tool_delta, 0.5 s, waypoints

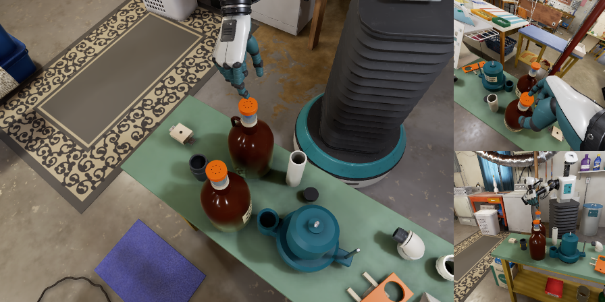R 2 492 428, 30 94 -16, -48 0 -88, 33, tips 15 13 124, 15 80 125, 7 43 74, -10 40 66, -21 39 59. Base. Camera 817, -9 88 47, 99 11 0

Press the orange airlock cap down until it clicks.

R476503418501499500501t500500500i500500500m500500500r500500500l500500500 B500499500
